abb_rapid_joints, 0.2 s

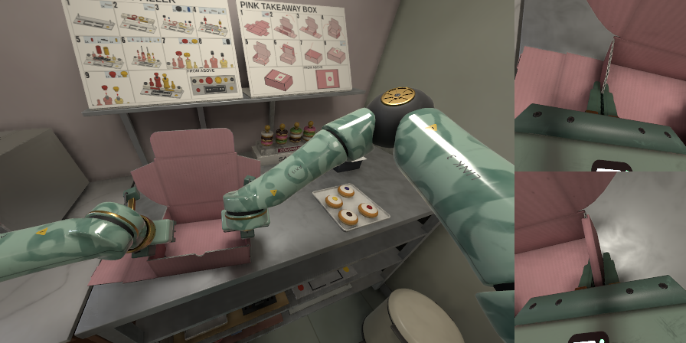R joints 122 20 -123 118 -139 82 -89, 514 -96 24, 48 -10 -87, -16 -99 2, 13. L joints 99 40 -98 121 76 -88 105, 540 125 35, 54 -9 -84, -16 -99 0, 2. Torso joints 231. Base. Head -18 35. Camera 196 -27 442, 78 -25 -57, -31 -95 0
T_ROB_R: MoveAbsJ [121.7,19.8,-123.0,117.6,-139.5,81.6,-89.1], vmax, fine, tool0;
T_ROB_R: g_MoveTo 13.1;
T_ROB_L: MoveAbsJ [99.5,40.0,-98.0,120.6,75.9,-88.1,104.6], vmax, fine, tool0;
T_ROB_L: g_MoveTo 2.2;
Set_torso [231.4];
Set_base [0.0,0.0,0.0];
Set_head [-18.1,35.1];

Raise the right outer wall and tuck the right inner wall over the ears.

T_ROB_R: MoveAbsJ [122.2,18.1,-123.7,116.7,-139.3,83.2,-89.1], vmax, fine, tool0;
T_ROB_R: g_MoveTo 13.0;
T_ROB_L: MoveAbsJ [99.2,39.9,-98.0,120.2,76.1,-87.8,104.2], vmax, fine, tool0;
Set_base [0.0,0.1,0.0];
